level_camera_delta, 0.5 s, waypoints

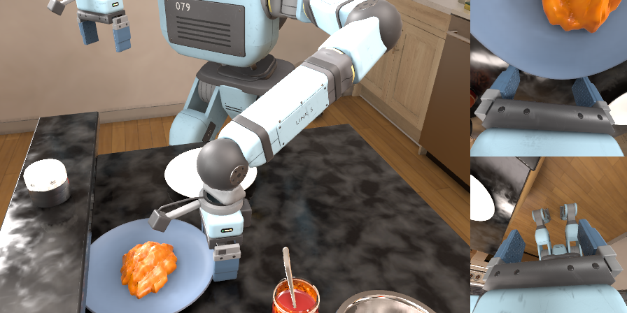R -298 292 956, 0 100 0, -85 0 53, 94. L -33 517 516, -7 100 -1, -23 0 97, 94. Camera 536, -1 54 84, 100 1 0

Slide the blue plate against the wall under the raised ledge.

R500500500 L448500489499500500500
